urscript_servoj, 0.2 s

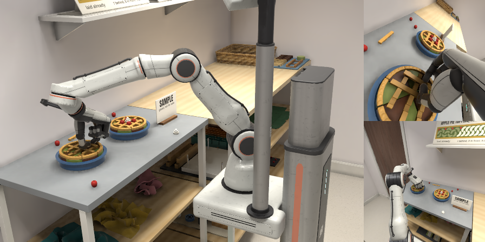R joints -36 30 76 -72 117 91, 597 224 908, 6 -2 -100, 0 -100 2, 0, tips 25 52 154, 26 80 156, 10 64 89, -15 61 79, -31 59 72. Torso joints 365. Base. Camera -468 1327 1564, 48 -80 -35, -86 -50 -4
servoj([-0.6268, 0.5233, 1.3290, -1.2482, 2.0435, 1.5854])
rq_move(255)
set_thumb([0.025, 0.052, 0.154])
set_index([0.026, 0.080, 0.156])
set_middle([0.010, 0.064, 0.089])
set_ring([-0.015, 0.061, 0.079])
set_little([-0.031, 0.059, 0.072])
set_torso([0.365])
set_base([0.000, 0.000, 0.0000])

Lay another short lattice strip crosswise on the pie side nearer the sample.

servoj([-0.6185, 0.5389, 1.3040, -1.2512, 2.0679, 1.5473])
rq_move(254)
set_thumb([0.026, 0.058, 0.151])
set_index([0.027, 0.074, 0.153])
set_middle([0.009, 0.064, 0.089])
set_little([-0.030, 0.059, 0.072])
set_base([0.000, 0.000, 0.0001])
